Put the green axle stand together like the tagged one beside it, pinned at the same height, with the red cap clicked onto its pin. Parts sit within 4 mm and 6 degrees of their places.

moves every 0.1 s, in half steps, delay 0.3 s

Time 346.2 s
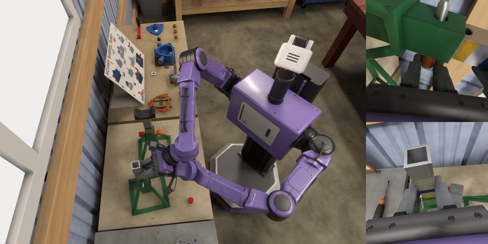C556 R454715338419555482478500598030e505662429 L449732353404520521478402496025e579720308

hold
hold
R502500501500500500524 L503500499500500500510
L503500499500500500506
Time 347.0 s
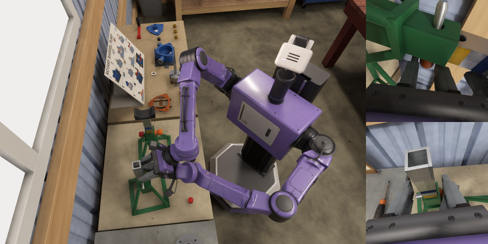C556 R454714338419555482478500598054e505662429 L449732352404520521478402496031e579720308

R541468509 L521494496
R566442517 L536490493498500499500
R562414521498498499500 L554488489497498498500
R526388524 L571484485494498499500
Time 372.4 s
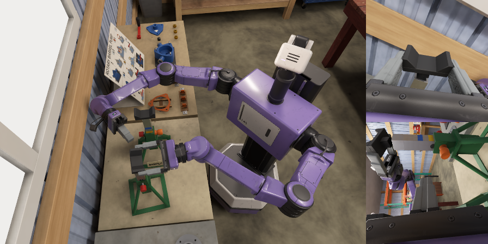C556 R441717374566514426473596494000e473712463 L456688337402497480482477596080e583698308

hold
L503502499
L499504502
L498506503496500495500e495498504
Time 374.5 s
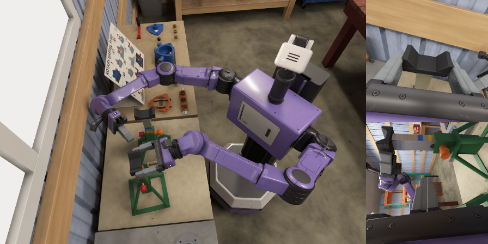C556 R441717374566514426473596494000e473712463 L453694338405524478478500597080e582686315

R500500500500500500540
R500500500500500500516
hold
hold
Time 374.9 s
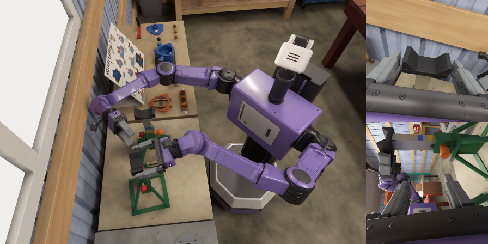C556 R441717374566514426473596494089e473712463 L454694338406524478478500597094e581686315

L508498502
L519494504
L543488509e530492480
L574478515e549484470
L600476518e568480461
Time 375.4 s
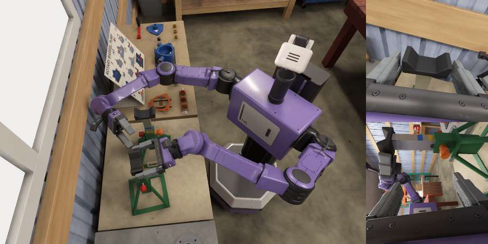C556 R441717374566514426473596494094e473712463 L454694339406525478478500597094e582686315

L616476510e582478457
L611484503e581482458
R501498498 L590490496e570490466
L560496492
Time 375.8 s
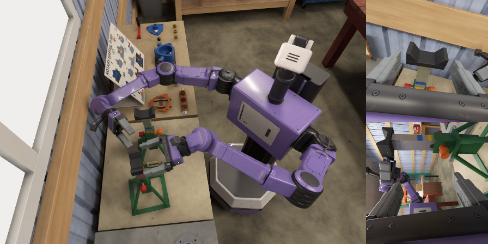C556 R441717374566514426473596494094e473712463 L464691341405524478478500597094e591684310

L532500493
hold
hold
hold
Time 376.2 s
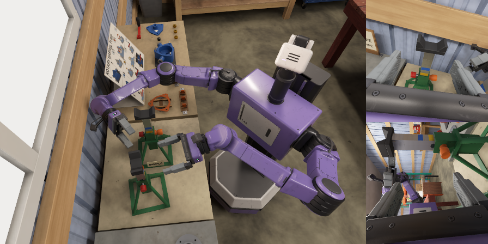C556 R441717374566514426473596494094e473712463 L478689340405524478478500597094e600682305

hold
hold
hold
L500502500
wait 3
L500500500
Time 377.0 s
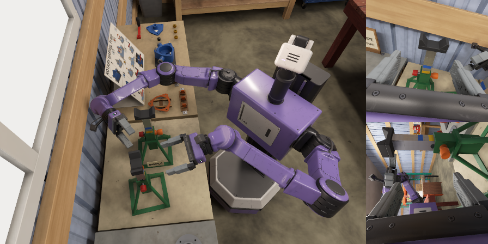C556 R441717374566514426473596494094e473712463 L479689340406525478478500597094e600682305

hold
hold
hold
hold
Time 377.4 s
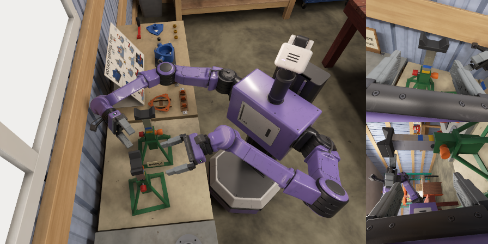C556 R441717374566514426473596494094e473712463 L479690340406525478478500597094e600682305

hold
hold
hold
hold
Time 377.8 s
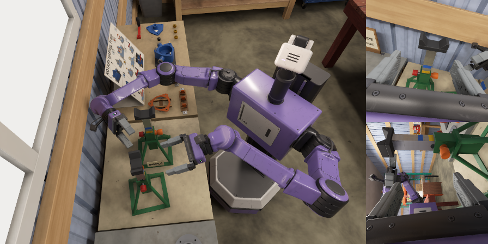C556 R441717374566514426473596494094e473712463 L479690340406525478478500597094e600682305

done
